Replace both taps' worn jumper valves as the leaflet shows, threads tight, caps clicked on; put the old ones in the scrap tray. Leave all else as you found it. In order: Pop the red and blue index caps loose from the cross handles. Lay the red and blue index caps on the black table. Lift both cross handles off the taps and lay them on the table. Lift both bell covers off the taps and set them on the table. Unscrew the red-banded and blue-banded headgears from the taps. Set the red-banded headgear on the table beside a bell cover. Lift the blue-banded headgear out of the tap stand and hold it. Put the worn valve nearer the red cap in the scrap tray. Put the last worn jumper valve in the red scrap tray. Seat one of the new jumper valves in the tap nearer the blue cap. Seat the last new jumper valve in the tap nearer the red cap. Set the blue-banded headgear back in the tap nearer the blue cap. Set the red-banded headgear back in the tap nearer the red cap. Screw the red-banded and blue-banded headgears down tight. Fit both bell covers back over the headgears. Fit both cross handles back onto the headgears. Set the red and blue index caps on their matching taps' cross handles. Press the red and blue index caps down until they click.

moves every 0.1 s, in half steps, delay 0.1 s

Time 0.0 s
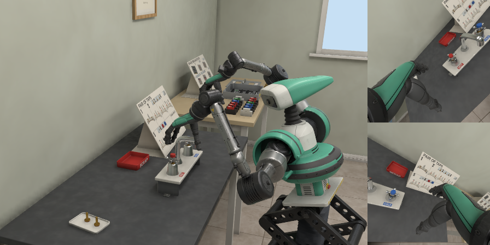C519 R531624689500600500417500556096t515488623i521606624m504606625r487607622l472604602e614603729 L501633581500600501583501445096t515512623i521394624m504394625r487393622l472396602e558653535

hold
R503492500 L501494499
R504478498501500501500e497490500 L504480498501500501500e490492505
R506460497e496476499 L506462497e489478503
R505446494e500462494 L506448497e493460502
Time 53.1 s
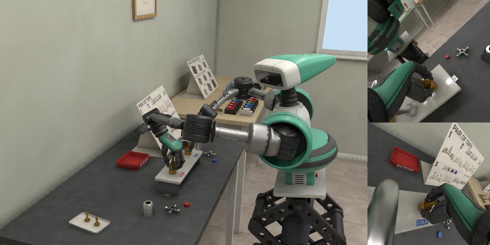C519 R507677671501600501431500572020t522529624i523566626m505562625r490543556l478542551e573616722 L488675620499600500409499542019t508469623i524438624m506432625r490457556l478458551e511614567

R497498494499458501500t492519494m501493497e531498523 L504498504500462500500t513471488m500518492
R498498496497458500500t491518494 L503498503501460501500t513472489i497510497m500517493e499498472
R500498494497460500500t490518494 L503498503503460500500t514473489
R500500494499460501500t491517494i498487496m501493497 L502498504503460500500t515473489m498517493
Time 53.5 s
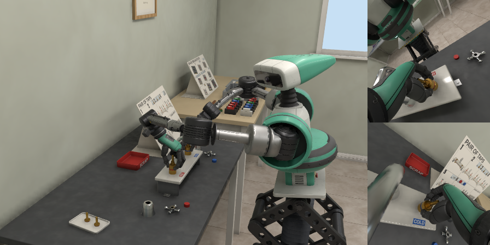C519 R506677671501600500413501550021t518529624i524566626m505563625r490543556l478542551e579616726 L488675620499600499401499515019t508469623i525437624m508432625r490457556l478458551e510615563

R501500499500458500500t497516495i498489497 L503498503501456499500t515474490
R501500501500466500500t502516495i498491497m500490496 L503498503500464500500t514474490
Rt504517495m500489496 L500500500500482500500t508477491i498511496m500512495e501494487
Ri498490497 Lt504473489i498514495m500512495
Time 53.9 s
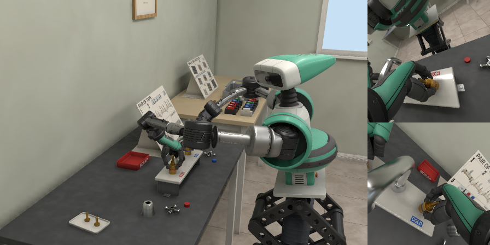C519 R506677671501600500403501526021t512528624i524564626m506565625r490543556l478542551e584617730 L489675621500600500401500489020t520471624i523435625m505435624r490457556l478458551e510616557

Rt503521493i498488496m500488495 Lt502470487i498516494m500513494
Rt504523492m499487495 Lt501468486i497517494m500514493
R503498500500488500500t504521493m499488495 L500498497500490500500t501469487m500514494
R503498500500470500500t504520494i497489497 L500498497500470500500t501470487i498516494
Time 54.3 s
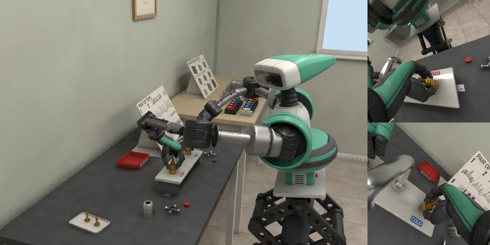C519 R506677671501600500403501526021t512529624i525564625m506565625r490543556l478542551e585617730 L489675621500600500401500488020t519470623i524434625m505435624r490457556l478458551e511615556

R501498499499446499500e535498516 L500498497501446501500t501471488
R501500499499422499500t502519494m500490496 L503498497501422501500
R501500499500410500500t502518494 L503498497501410501500e518488416
R501498499499412501500t502517495 L503498497501410499500
